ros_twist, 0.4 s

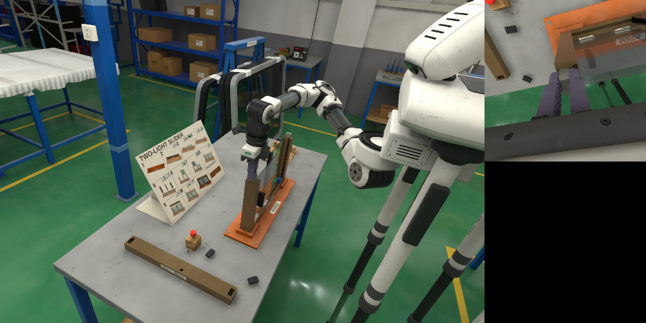R 585 114 284, 0 0 -100, 1 -100 0, 12. Base. Camera 304 825 804, 35 -77 -53, -88 -46 9

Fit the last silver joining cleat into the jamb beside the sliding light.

twist: {linear: {x: 0.000, y: 0.000, z: -0.019}, angular: {x: 0.00, y: 0.00, z: 0.01}}
gripper: {position: 0.000}
cmd_vel: {linear: {x: 0.000, y: 0.000}, angular: {z: 0.000}}
